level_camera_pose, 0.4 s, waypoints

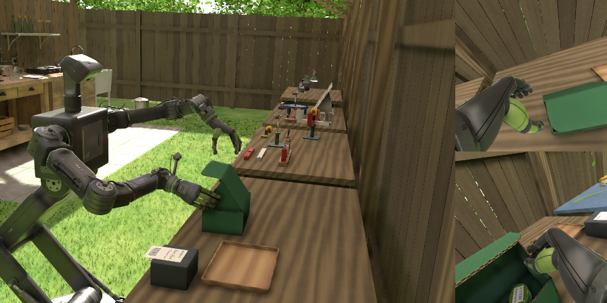R -19 579 1542, 88 42 21, 32 -22 -92, 2, tips 15 37 125, 22 57 127, 4 52 124, -12 52 121, -28 49 109. L 14 463 1772, 6 96 -28, -100 6 -2, 70, tips 15 -4 124, 21 -89 126, 4 -89 126, -12 -89 122, -28 -91 108. Base. Camera 1514, 1 25 97, 100 -5 0
R495645636588542521532478408002t500500500i500500500m500500500r500500500l500500500 L503616693506596472400506498070t500500500i500500500m500500500r500500500l500500500 B500500500

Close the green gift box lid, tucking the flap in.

R495646636587544521534478408000t498512496i498486495m500501500r500501500 L503618671487599497402488518071t500501500i500499500
